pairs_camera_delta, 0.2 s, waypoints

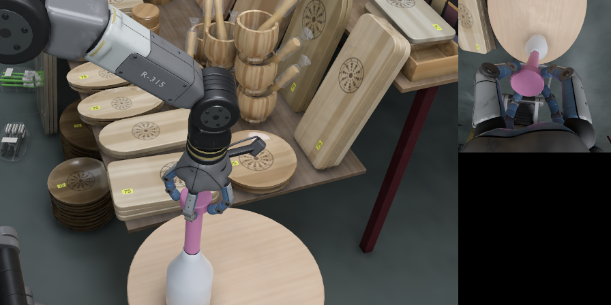R -49 81 963, -13 66 74, -35 67 -66, 46, tips 0 -37 122, 22 0 122, 0 22 122, -37 0 122. Camera 1081, 8 -72 -69

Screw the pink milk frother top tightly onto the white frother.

position x=+1 y=+2 z=+3 rotation rx=+0.0 ry=+0.2 rz=+0.0 grip=+14 thumb thumb_x=+0 thumb_y=-6 thumb_z=+0 index index_x=+15 index_y=+0 index_z=+0 middle middle_x=+0 middle_y=+14 middle_z=+0 ring ring_x=-5 ring_y=+0 ring_z=+0
